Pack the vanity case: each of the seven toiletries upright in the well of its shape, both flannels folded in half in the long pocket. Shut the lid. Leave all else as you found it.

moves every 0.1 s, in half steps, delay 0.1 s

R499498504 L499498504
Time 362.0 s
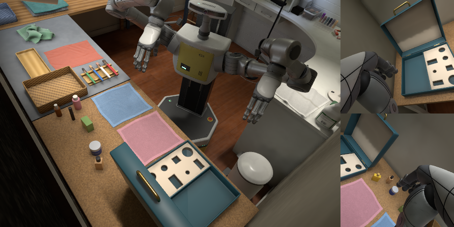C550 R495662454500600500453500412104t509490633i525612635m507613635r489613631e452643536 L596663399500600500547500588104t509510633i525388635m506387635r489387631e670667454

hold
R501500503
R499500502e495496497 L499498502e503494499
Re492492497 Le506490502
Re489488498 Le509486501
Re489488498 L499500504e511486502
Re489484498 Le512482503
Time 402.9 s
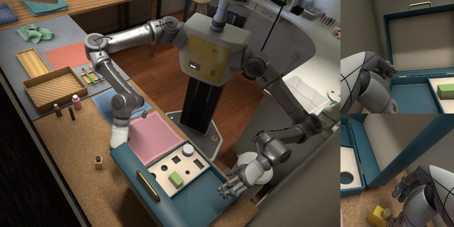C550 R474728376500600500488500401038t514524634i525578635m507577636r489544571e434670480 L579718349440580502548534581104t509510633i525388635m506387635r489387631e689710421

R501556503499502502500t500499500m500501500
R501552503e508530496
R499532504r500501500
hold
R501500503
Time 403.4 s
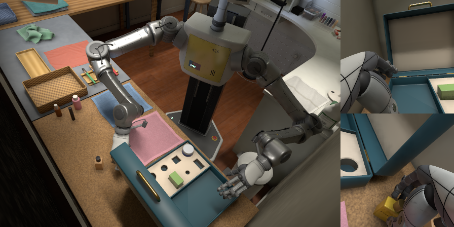C550 R474741376500600500486500401037t514524634i526578636m507578635r489543571e435678480 L579718348440580502548534581104t509510633i525388635m506387635r489387631e689710421

hold
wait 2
Rt500502501i500496500m500496500
Rt501504501i500494500m500495500
Rt501504500i500494500m500495500
Rt501506500i500494500m500495500
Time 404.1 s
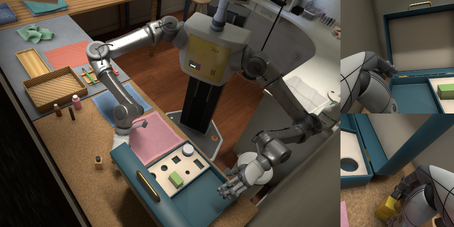C550 R474741376500600500486500401032t514526635i526574636m507574635r489544571e435678480 L579718348440580502548534581104t509510633i525388635m506387635r489387631e689710421

Rt501505500i500494500m500495500
Rt501504500i500494500m500495500
Rt500500499i500499500m500495500
Rt500504499i499497499m500499499
Rt501511497i499495498m500498498r500500498
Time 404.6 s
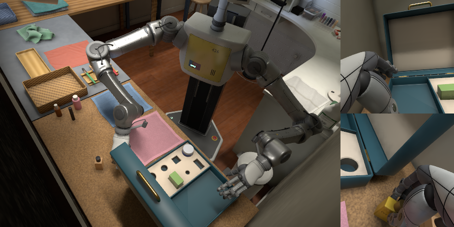C550 R474741376500600500486500401022t515530635i526568636m507568636r489544571e435678480 L579718348440580502548534581104t509510633i525388635m506387635r489387631e689710421

Rt502516496i499493498m500496498r500500497
Rt501516496i499493498m499494498r500500497
Rt501514497i499492498r500500497
Rt501514496r500500497
Rt501513496r500500497
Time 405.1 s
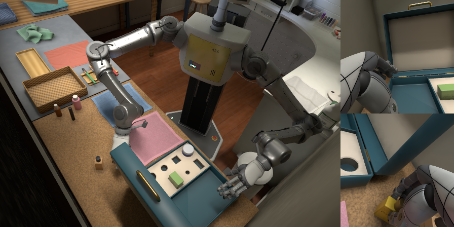C550 R474741376500600500486500401019t516532634i526568636m507568635r489544568e435678480 L579718348440580502548534581104t509510633i525388635m506387635r489387631e689710421

Rt501514496i498492497r500500497
R501482503t501513496r500501497
R502456504t501514496r500501497
R519432510500504500500t501514496r500501497
R546424521500512500500t501514496r500501498
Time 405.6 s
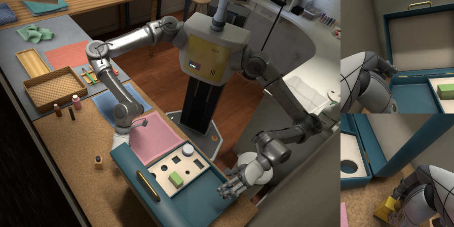C550 R475738376500600500486500401019t516532634i525567635m506568635r489545563e434676480 L578718348440580502548534581104t509510633i525388635m506387635r489387631e689710421

R571432530500520500500t500514496
R588448536500526500500t500514496r500501499e524478460
R599462539501532498500t500514496
R603474539503536499500t500514496
R604478535502536501500t500514496
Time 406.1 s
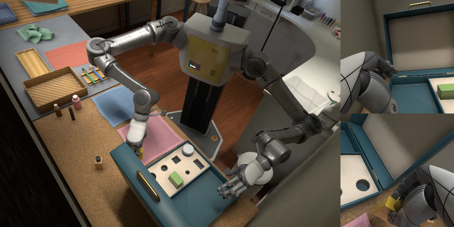C550 R492723383500600499468499405019t516532634i525568635m506568635r489546560e438670473 L579718348440580502548534581104t509510633i525388635m506387635r489387631e689710421

R606480529502538501500t500514496
R608482518500538500500t500514496
R611482506500538500500t500514496e601478411
R611486494502536501500t500514496e610440412
R609486483502532501500t500514496e624412421
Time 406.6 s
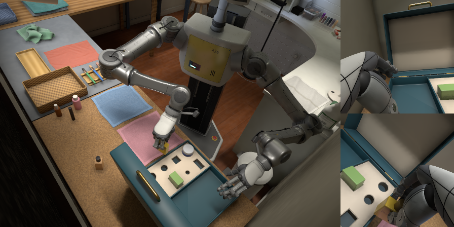C550 R519719388500600499439500421019t516532634i525568635m506568635r489546560e457669454 L578718348440580502548534581104t509510633i525388635m506387635r489387631e689710421

R608494478500528500500t499514496e627414435
R605498475500522500500t499514496e625434448
R603512481500512500500t499514496e618472458
R601526488t499513496e612484468
R584538495498500499500t499513496e592502477
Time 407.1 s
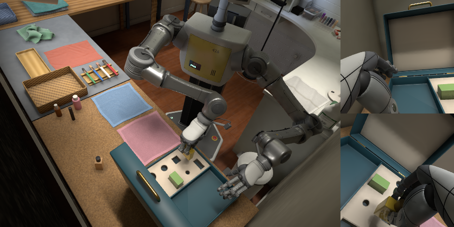C550 R544718383499600500424500436019t516532634i525568635m506568635r489546560e488652438 L579718348440580502548534581104t509510633i525388635m506387635r489387631e688710421

R558544500t499514496e563522484
R531538501t499514496e532524492
Rt499514496e512518496
R501502503t499514496
Rt498514496
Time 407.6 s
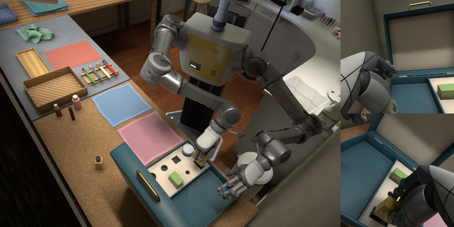C550 R560728381499600500423500436020t516532634i525567635m506568635r489546560e502654434 L579718348440580502548534581104t509510633i525388635m506387635r489387631e688710421

Rt498514496
Rt498514496
R499500502t498514496
R499512502502502501500t498514496
R500524500t498514496
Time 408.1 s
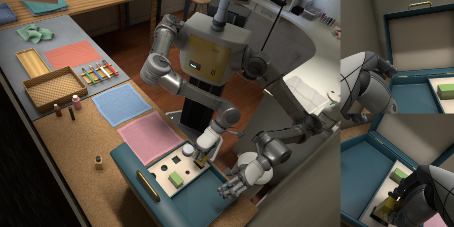C550 R560729381500600500423500436020t516532634i525567635m506568635r489546560e502655434 L579718348440580502548534581104t509510633i525388635m506387635r489387631e688710421

R500526500502500501500t498514496
R499526502t498514496
R498530503t498514496
R499534504t498513496
R501522503t497513496m500494497e506512499
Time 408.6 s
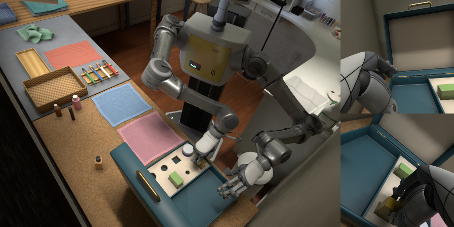C550 R560737381499600501423500436020t516532634i525567635m506568635r489546560e503660434 L579718348440580502548534581104t509510633i525388635m506387635r489387631e688710421

Rt497514496e506502499
Rt497514496
Rt497514496
Rt498510498i500495499m500496499
R499498502t499503499i500498499m500499499
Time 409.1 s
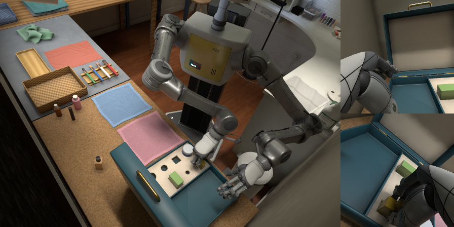C550 R561739381499600501423500436019t516532634i525567635m506568635r489546560e504661434 L579718348440580502548534581104t509510633i525388635m506387635r489387631e688709421

Rt500499500i500501500m500501500
hold
Ri500501500m500501500
Rt500499500i500501500m500501500
Rt500497500i500503500m500503500
